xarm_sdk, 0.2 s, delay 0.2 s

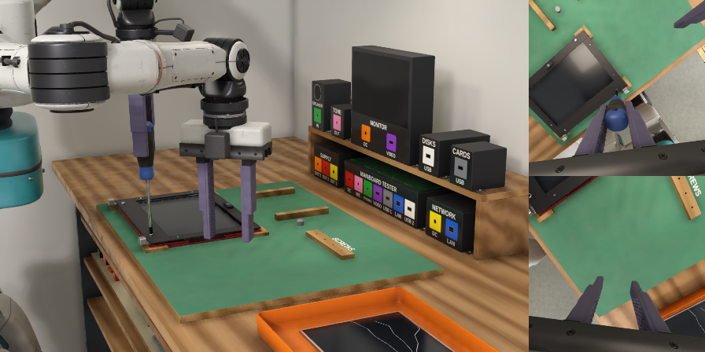R 395 -332 98, 0 0 -100, 82 -57 0, 50. L 307 -103 188, 1 0 -100, -42 -91 0, 31. Base. Camera 112 -1463 489, 28 93 -25, 96 -29 -2
right.set_servo_cartesian([394.6, -331.9, 98.3, 179.8, 0.0, 55.4])
right.set_gripper_position(330)
left.set_servo_cartesian([307.3, -103.5, 187.8, -179.7, -0.4, -24.9])
left.set_gripper_position(206)
base.move(0.0, 0.0, 0.0)

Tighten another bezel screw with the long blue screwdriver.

right.set_servo_cartesian([394.6, -332.0, 98.3, 179.8, 0.0, 55.4])
left.set_servo_cartesian([309.3, -100.7, 184.8, -179.7, 0.3, -78.4])
left.set_gripper_position(3)
base.move(0.1, 0.1, 0.0)
